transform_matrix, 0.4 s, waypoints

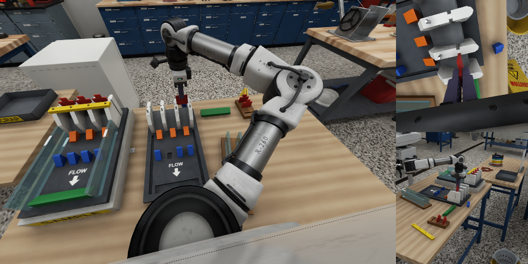R 732 -30 160, 1 1 -100, 100 -1 1, 4. Base. Head -10 52. Camera 244 -14 509, 61 -11 -78, -18 -98 0
matrix: 0.005 1.000 0.006 0.732 1.000 -0.005 0.008 -0.030 0.008 0.006 -1.000 0.160; gripper: 0.004
base: 0.000 0.000 0.000
head: -0.182 0.899

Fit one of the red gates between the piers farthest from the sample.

matrix: 0.008 1.000 0.005 0.732 1.000 -0.008 -0.002 -0.030 -0.002 0.006 -1.000 0.137; gripper: 0.000
